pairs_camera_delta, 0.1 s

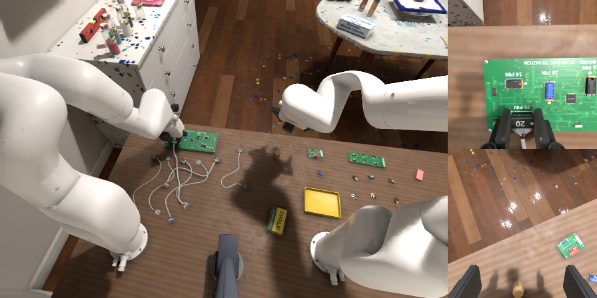R 258 -96 832, 27 13 95, 85 44 -30, 89. L -205 -48 932, 3 38 92, 99 13 -9, 27. Camera 796, 0 -56 -83

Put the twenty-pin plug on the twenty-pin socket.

R: position x=+0 y=+0 z=+0 | L: position x=+0 y=+2 z=+2 grip=-27
